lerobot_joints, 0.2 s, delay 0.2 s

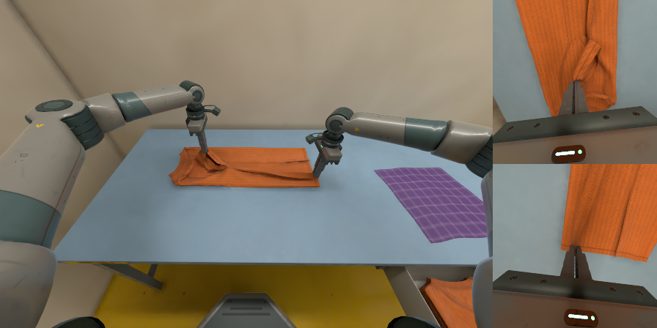R joints 89 49 -99 100 -92 81 -40, 615 -306 875, 0 0 -100, 100 1 -1, 4. L joints 91 28 -96 73 93 -85 -45, 726 193 920, -1 0 -100, -100 0 1, 2. Torso joints 687. Base. Head 0 45. Camera 138 -1 1414, 70 0 -71, 0 -100 0
{"right_j1.pos": 89.1, "right_j2.pos": 49.0, "right_j3.pos": -98.9, "right_j4.pos": 99.5, "right_j5.pos": -92.2, "right_j6.pos": 80.8, "right_j7.pos": -39.7, "right_grip.pos": 3, "left_j1.pos": 91.4, "left_j2.pos": 27.7, "left_j3.pos": -95.9, "left_j4.pos": 73.2, "left_j5.pos": 93.1, "left_j6.pos": -85.4, "left_j7.pos": -44.6, "left_grip.pos": 2, "t1.pos": 687.0, "forward.pos": 0.0, "left.pos": 0.0, "turn_left.pos": 0.0, "pan.pos": 0.0, "tilt.pos": 44.9}

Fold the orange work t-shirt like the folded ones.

{"right_j1.pos": 86.7, "right_j2.pos": 48.0, "right_j3.pos": -99.4, "right_j4.pos": 97.2, "right_j5.pos": -93.9, "right_j6.pos": 78.5, "right_j7.pos": -40.6, "right_grip.pos": 0, "left_j1.pos": 86.2, "left_j2.pos": 24.4, "left_j3.pos": -97.2, "left_j4.pos": 65.2, "left_j5.pos": 90.5, "left_j6.pos": -80.4, "left_j7.pos": -48.9, "left_grip.pos": 0, "t1.pos": 690.4, "forward.pos": 0.2, "left.pos": 0.0, "turn_left.pos": 0.0, "pan.pos": -0.1, "tilt.pos": 44.9}
